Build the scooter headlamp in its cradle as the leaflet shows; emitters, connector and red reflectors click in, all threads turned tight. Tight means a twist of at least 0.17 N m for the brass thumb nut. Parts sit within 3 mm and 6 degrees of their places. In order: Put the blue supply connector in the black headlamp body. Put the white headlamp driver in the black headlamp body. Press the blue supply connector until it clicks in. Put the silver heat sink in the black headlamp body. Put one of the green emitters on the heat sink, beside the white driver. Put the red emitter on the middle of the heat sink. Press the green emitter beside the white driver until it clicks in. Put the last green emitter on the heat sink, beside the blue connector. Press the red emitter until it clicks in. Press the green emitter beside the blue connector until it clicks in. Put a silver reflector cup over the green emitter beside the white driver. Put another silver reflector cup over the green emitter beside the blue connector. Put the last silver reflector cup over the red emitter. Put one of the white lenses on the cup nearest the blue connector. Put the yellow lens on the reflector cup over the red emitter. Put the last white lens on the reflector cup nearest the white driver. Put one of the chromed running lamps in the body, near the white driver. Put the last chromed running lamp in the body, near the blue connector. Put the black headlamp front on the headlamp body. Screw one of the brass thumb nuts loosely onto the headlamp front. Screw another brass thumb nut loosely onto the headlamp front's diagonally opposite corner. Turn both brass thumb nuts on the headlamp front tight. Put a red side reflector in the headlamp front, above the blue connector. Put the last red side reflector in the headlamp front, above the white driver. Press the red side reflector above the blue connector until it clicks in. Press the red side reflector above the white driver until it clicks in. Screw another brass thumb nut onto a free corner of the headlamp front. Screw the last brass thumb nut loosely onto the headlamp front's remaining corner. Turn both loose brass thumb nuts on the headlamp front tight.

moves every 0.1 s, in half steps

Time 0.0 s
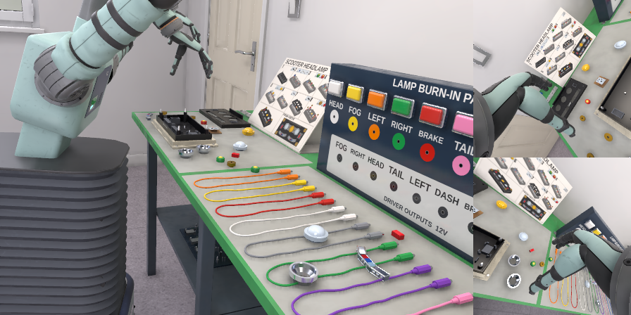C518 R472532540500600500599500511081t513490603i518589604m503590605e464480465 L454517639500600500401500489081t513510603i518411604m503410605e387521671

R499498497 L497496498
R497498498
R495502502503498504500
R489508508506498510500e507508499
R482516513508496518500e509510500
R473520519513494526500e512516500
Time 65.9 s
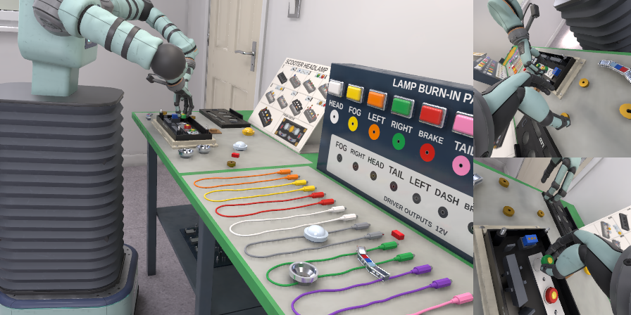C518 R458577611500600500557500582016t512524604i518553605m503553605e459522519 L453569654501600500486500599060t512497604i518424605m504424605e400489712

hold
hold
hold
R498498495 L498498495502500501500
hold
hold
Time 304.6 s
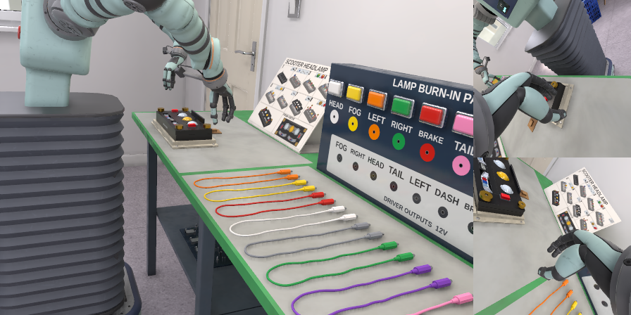C518 R495558522500600500554500584033t513517604i518563605m503562605e461482439 L441558646500600500522500597033t513484604i518438605m503438605e391472674

R497498501
hold
L498496499
hold
hold
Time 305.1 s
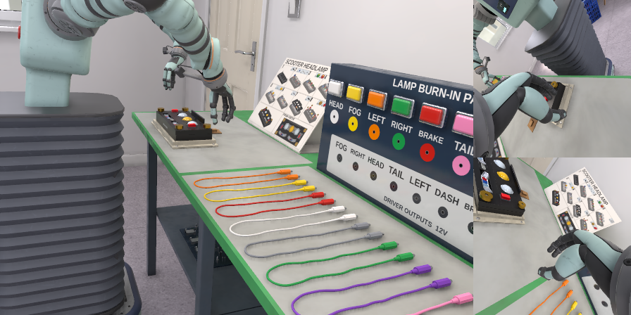C518 R495558522500600500554500584033t513517604i518563605m503562605e461483439 L441558646500600500522500597033t513484604i518438605m503438605e391472674

hold
hold
hold
hold
hold
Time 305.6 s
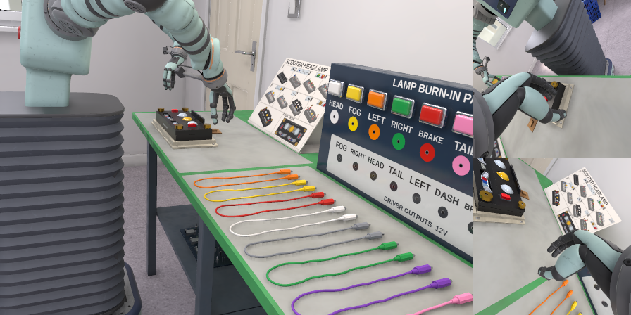C518 R495558522500600500554500584033t513517604i518563605m503562605e461483439 L441558646500600500522500597033t513484604i518438605m503438605e391472674

done
